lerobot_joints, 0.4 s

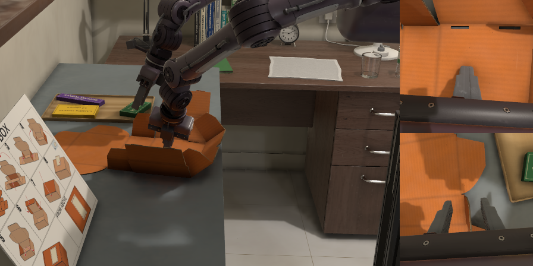R joints 77 15 -102 57 -50 -14 136, 661 -84 100, 39 7 -92, -9 -99 -11, 44. L joints 73 18 -116 63 -29 9 42, 563 23 18, 15 -43 -89, -97 10 -22, 0. Torso joints 832. Base. Camera 349 1621 739, 7 -92 -39, -100 -9 2
{"right_j1.pos": 76.7, "right_j2.pos": 15.5, "right_j3.pos": -102.1, "right_j4.pos": 57.0, "right_j5.pos": -50.1, "right_j6.pos": -14.4, "right_j7.pos": 136.0, "right_grip.pos": 40, "left_j1.pos": 72.5, "left_j2.pos": 18.1, "left_j3.pos": -116.4, "left_j4.pos": 63.1, "left_j5.pos": -28.9, "left_j6.pos": 8.7, "left_j7.pos": 41.7, "left_grip.pos": 0, "t1.pos": 832.2, "forward.pos": 0.0, "left.pos": 0.0, "turn_left.pos": 0.0}

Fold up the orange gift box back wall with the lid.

{"right_j1.pos": 76.4, "right_j2.pos": 14.5, "right_j3.pos": -102.2, "right_j4.pos": 55.0, "right_j5.pos": -49.8, "right_j6.pos": -13.7, "right_j7.pos": 135.3, "right_grip.pos": 40, "left_j1.pos": 71.1, "left_j2.pos": 16.7, "left_j3.pos": -117.0, "left_j4.pos": 60.3, "left_j5.pos": -28.6, "left_j6.pos": 9.1, "left_j7.pos": 41.3, "left_grip.pos": 0, "t1.pos": 831.1, "forward.pos": 0.1, "left.pos": 0.0, "turn_left.pos": 0.0}
